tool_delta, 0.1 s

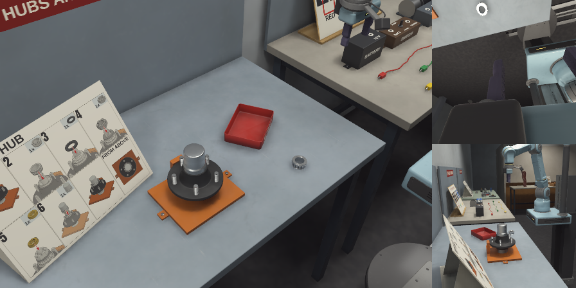R 317 518 910, 0 100 0, 77 0 63, 72. Base. Camera 1755, 0 69 72, 100 0 0

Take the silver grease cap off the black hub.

R500500499 B500506500
